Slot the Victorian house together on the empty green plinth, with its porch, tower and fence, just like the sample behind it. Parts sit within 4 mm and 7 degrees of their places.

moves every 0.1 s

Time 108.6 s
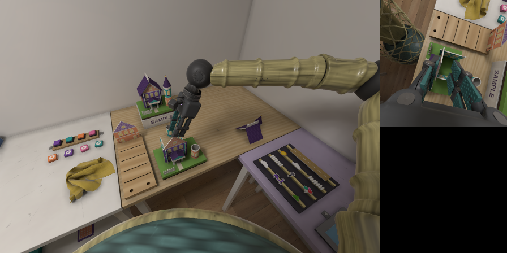C545 R485602352464592482457501590035e624543337 E505545

R470474524
R459482526
R456487526
R456491524
R455494524500500501500
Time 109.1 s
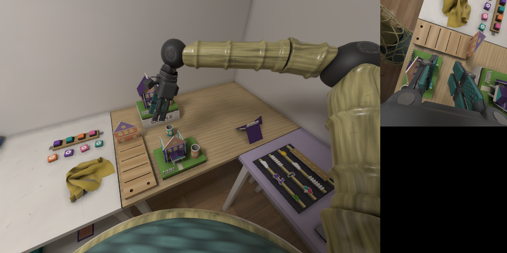C545 R463593366465592481457502590036e603538347 E505545

R453497524
R452500524
R452502522
R453505520
R453510518
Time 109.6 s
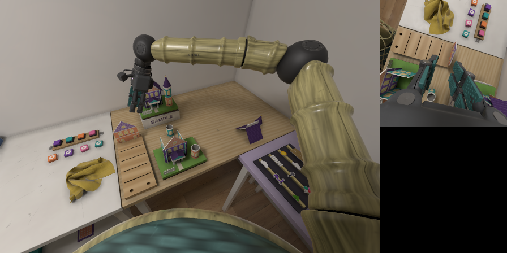C545 R438594378465591480456503590036e577539355 E505545

R456516515501501501500
R467524508
R479528500
R489524497
R494516497
